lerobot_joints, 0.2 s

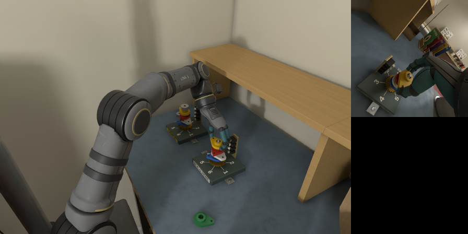R joints -25 30 7 73 -36 99 124, 479 127 107, 0 -2 -100, 0 -100 2, 49, tips 13 7 104, 20 68 105, 6 69 105. Torso joints 455. Base. Camera 125 -338 584, 35 76 -55, 89 -44 -4
{"j1.pos": -25.2, "j2.pos": 30.0, "j3.pos": 7.4, "j4.pos": 72.6, "j5.pos": -35.6, "j6.pos": 99.0, "j7.pos": 123.6, "grip.pos": 61, "thumb_x.pos": 12.7, "thumb_y.pos": 6.6, "thumb_z.pos": 104.3, "index_x.pos": 19.8, "index_y.pos": 67.9, "index_z.pos": 105.3, "middle_x.pos": 6.0, "middle_y.pos": 68.7, "middle_z.pos": 105.4, "t1.pos": 455.4, "forward.pos": 0.0, "left.pos": 0.0, "turn_left.pos": 0.0}

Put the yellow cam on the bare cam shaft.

{"j1.pos": -25.2, "j2.pos": 30.1, "j3.pos": 7.3, "j4.pos": 73.3, "j5.pos": -35.6, "j6.pos": 98.4, "j7.pos": 124.0, "grip.pos": 42, "thumb_x.pos": 13.7, "thumb_y.pos": 20.3, "thumb_z.pos": 103.2, "index_x.pos": 19.6, "index_y.pos": 61.8, "index_z.pos": 104.8, "middle_x.pos": 6.2, "middle_y.pos": 61.9, "middle_z.pos": 104.4, "t1.pos": 455.4, "forward.pos": -0.1, "left.pos": 0.0, "turn_left.pos": 0.0}
